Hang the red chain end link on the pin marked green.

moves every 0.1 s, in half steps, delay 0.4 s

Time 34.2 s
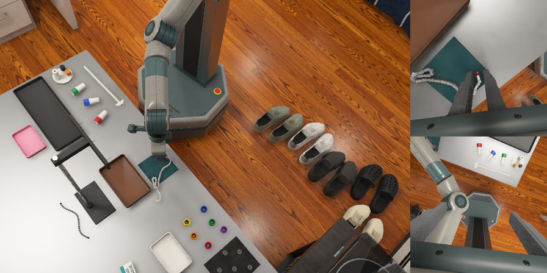C563 R455684469500600500421500561128e384634511 L486816384501600500490500600020e485744469

hold
hold
hold
hold
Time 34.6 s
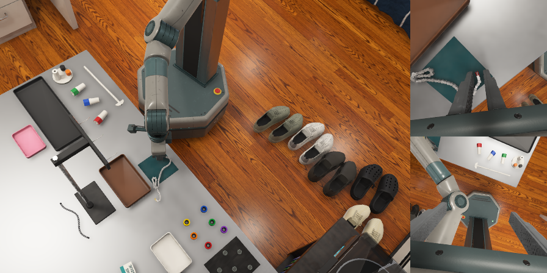C563 R455684469500600500421500561128e384634511 L486816384501600500490500600020e485744469

hold
hold
hold
hold
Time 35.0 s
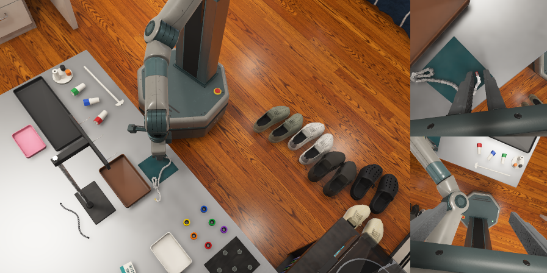C563 R455684469500600500421500561128e384634511 L486816384501600500490500600020e485744469

hold
hold
hold
hold
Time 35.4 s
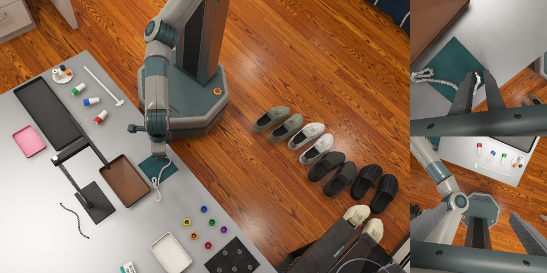C563 R455684469500600500421500561128e384634511 L486816384501600500490500600020e485744469

L502494503501494494500
L504492502501490487500
L504490502503484479500
L506490501505480475500
L507490503507478471500
L508494502507476471500
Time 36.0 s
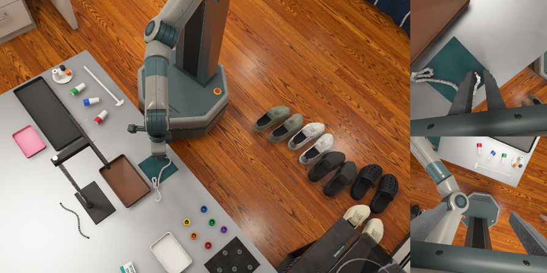C563 R455684469500600500421500561128e384634511 L486816384502600501489500599020e485744469

L508496502506476469500
L507498503505478472500
L506498501504484481500
L504500502502492489500
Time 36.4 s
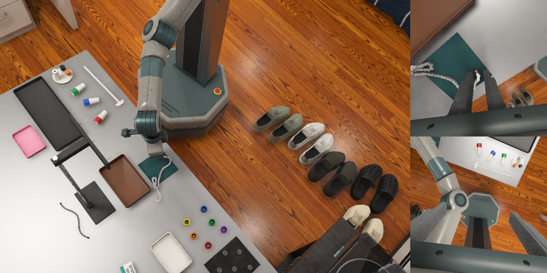C563 R455684469500600500421500561128e384634511 L487815384516599505478499597020e484740465

L502500503501496494500
hold
hold
hold
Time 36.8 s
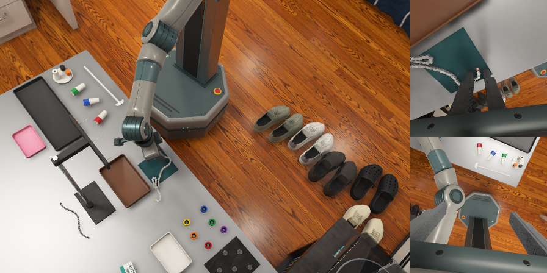C563 R455684469500600500421500561128e384634511 L488815384529595511466500594020e484737459

hold
L501498502498500501480
hold
hold
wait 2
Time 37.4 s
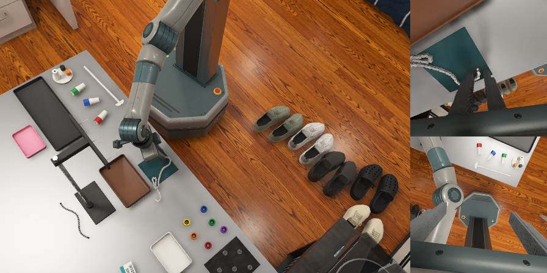C563 R455684469500600500421500561128e384634511 L488816384531595511465500594020e485736459

hold
Le496490491
Le484478491
Le474468491
Le469462490
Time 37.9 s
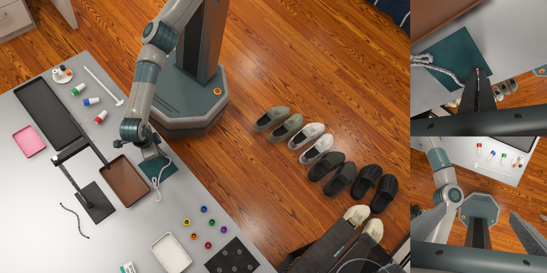C563 R455684469500600500421500561128e384634511 L488816384530595511465500594004e484737459

Le468460488
Le469458487
Le473456485
Le476456482
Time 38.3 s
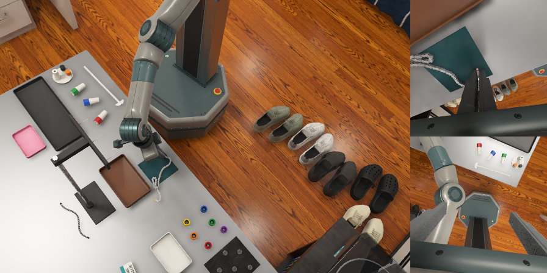C563 R455684469500600500421500561128e384634511 L488816384530595511465500594004e481733459

Le479456480
Le481456479
Le484456477
Le488456475
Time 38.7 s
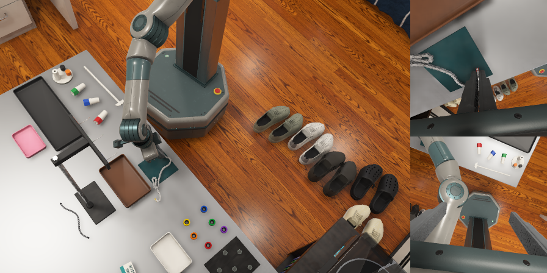C563 R455684469500600500421500561128e384634511 L488816384530595511465501594004e475726458

Le490456475
Le494458473
Le497458471
Le500458471
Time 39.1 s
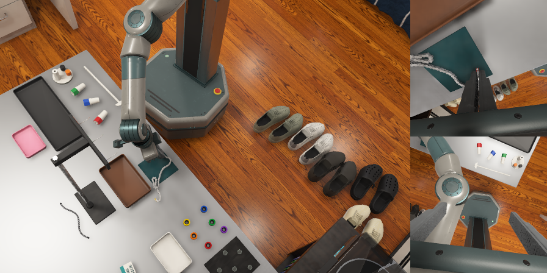C563 R455684469500600500421500561128e384634511 L488816384530595511465501594004e471718455

R492498510e489492512 L498488501500502507500
R479498519e480474531 L496472501498502516500
R460498537e460478548 L492444496495504528500
R440498555e444492560 L488418493491506540500e464404493
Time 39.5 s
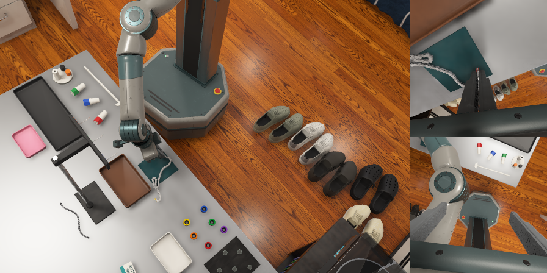C563 R455684469500600500421500561128e384634511 L488816384531595511465501594004e469711452

R419498569e425510575 L485388488487508552500
R404498579e417518588 L483364482486508562500
R402498580e417520595 L480350475485510568500
R409498576e426520594 L480342470487510569500
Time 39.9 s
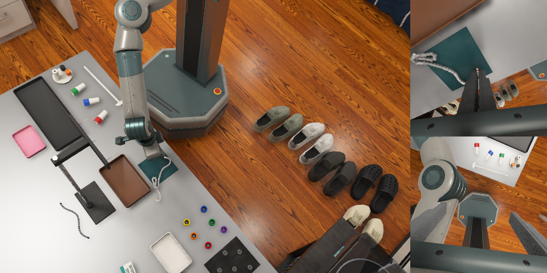C563 R449684473500600500421500561128e379630517 L487809383517598508468498595003e464700451

R424498563 L478340467487512569500e540390444
R439498553 L474336465485512571500
R456498539 L471334464483512572500
R469498528 L469332465484512573500
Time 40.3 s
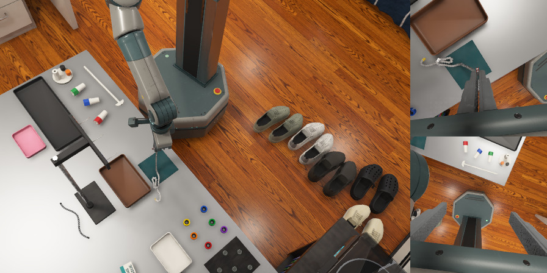C563 R433684485500600499421501561128e365632533 L484786379481598499473496596003e463676445

R482500517 L464334469485512575500
L462336472484512576500
L460342476485508571500e577434453
L459352479487502559500e559436470
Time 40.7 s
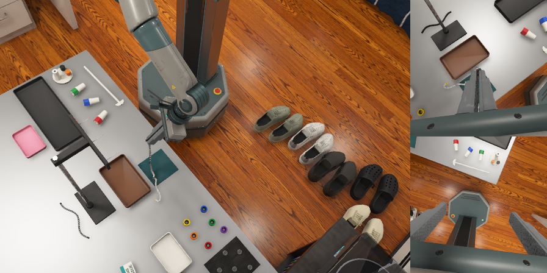C563 R424684493500600500421501561128e358635543 L479759373445583493481496598003e472659436

L458372480497486528500e511422512
L460394484507468496500e458412560
L461414485515454468500e418410601
R497498507 L466430489517450457500e405426617
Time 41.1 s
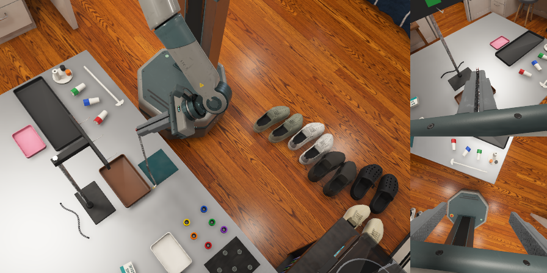C563 R423684493500600500421500561128e358635544 L472734368417554490487499599003e484647429

L469446490516450456500e417436614
L476460490514454459500e430458600
L482474488513458465500e442478582
L488484489510464469500
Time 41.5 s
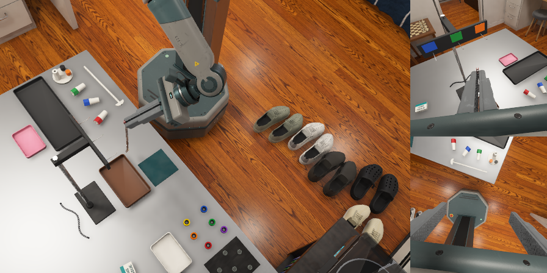C563 R423684493500600500421500561128e358635544 L466719365425562477466495594003e475632441

L489490491509472474500
L488494493507478481500
L488496493504486488500
L488498493
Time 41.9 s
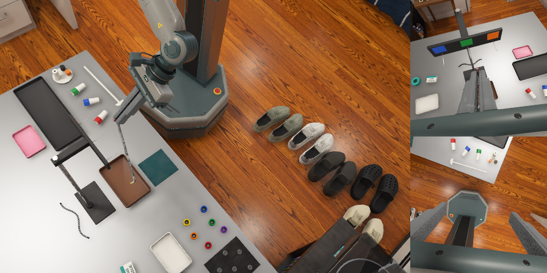C563 R423684494500600500421500561128e358635544 L462713363448578467444497583003e464626457

L491498494
hold
hold
hold
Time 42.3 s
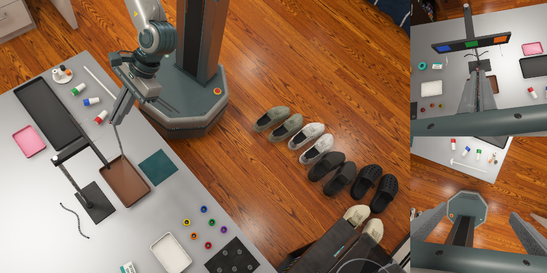C563 R423684494500600500421500561128e358635544 L459713362458584465436500576003e460628461

hold
hold
hold
R504498502 L506498501
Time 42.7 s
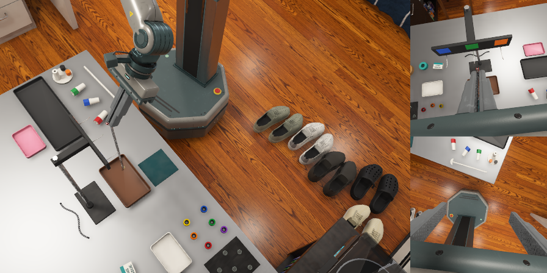C563 R423684494500600500421500561128e358635544 L458713361459584464435500576003e460628461

R507496503
hold
hold
hold
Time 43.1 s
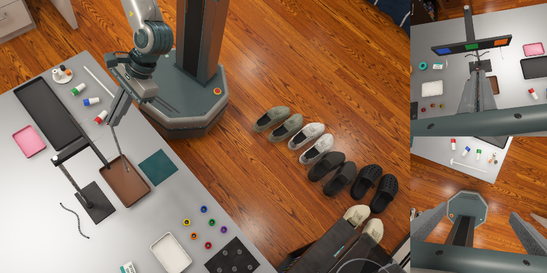C563 R423684494500600500421500561128e358635544 L458713361459584464435500576003e460628461

hold
hold
hold
hold
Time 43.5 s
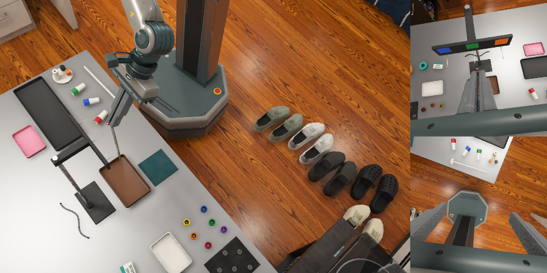C563 R423684494500600500421500561128e358635544 L459713361459584464435500576003e460628461

hold
hold
hold
hold
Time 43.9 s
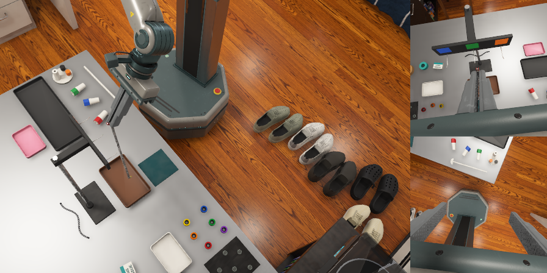C563 R423684494500600500421500561128e358635544 L459713361459584464435500576003e460628461

hold
hold
hold
hold
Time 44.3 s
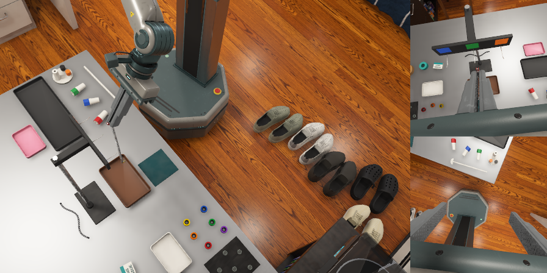C563 R423684494500600500421500561128e358635544 L459713361459584464435500576003e460628461

hold
hold
hold
hold
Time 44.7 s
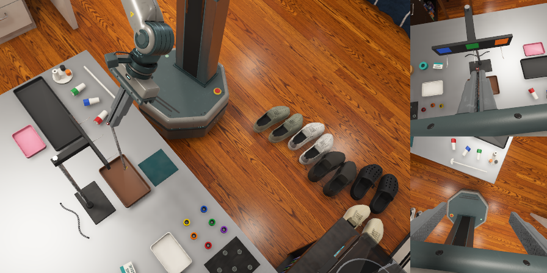C563 R423684494500600500421500561128e358635544 L459713361459584464435500576003e460628461

hold
hold
hold
hold
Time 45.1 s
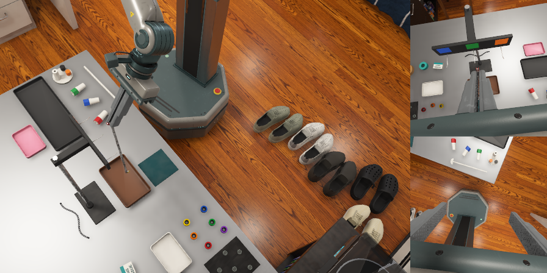C563 R423684494500600500421500561128e358635544 L459713361459584464435500576003e460628461

hold
hold
hold
hold
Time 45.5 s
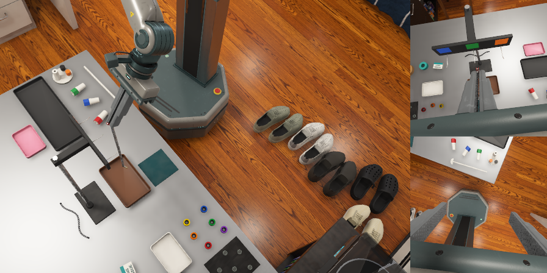C563 R423684494500600500421500561128e358635544 L459713361459584464435500576003e460628461

hold
hold
hold
hold
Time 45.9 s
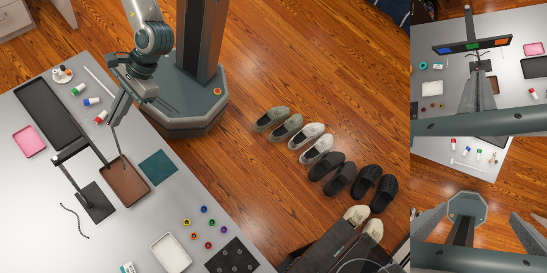C563 R423684494500600500421500561128e358635544 L459713361459584464435500576003e460628461

hold
hold
hold
hold
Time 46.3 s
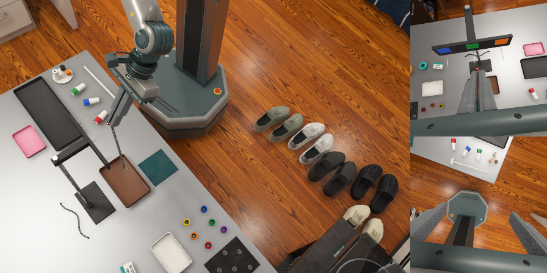C563 R423684494500600500421500561128e358635544 L459713361459584464435500576003e460628461

hold
hold
hold
hold
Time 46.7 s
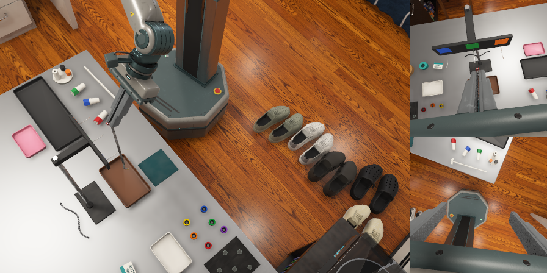C563 R423684494500600500421500561128e358635544 L459713361459584464435500576003e460628461

hold
hold
hold
hold
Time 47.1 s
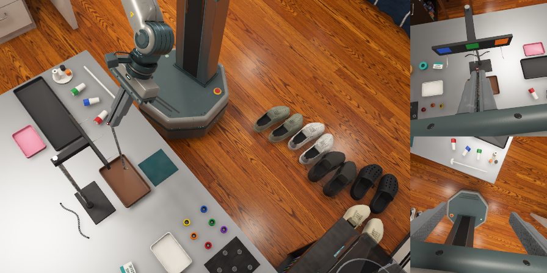C563 R423684494500600500421500561128e358635544 L459713361459584464435500576003e460628461

hold
hold
hold
hold
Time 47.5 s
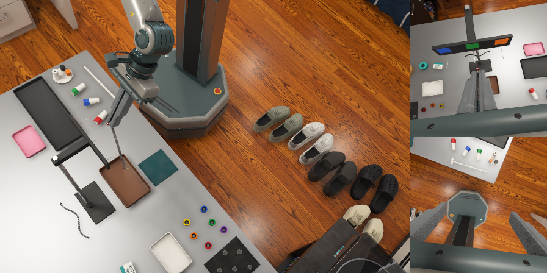C563 R423684494500600500421500561128e358635544 L459713361459584464435500576003e460628461

hold
hold
hold
hold
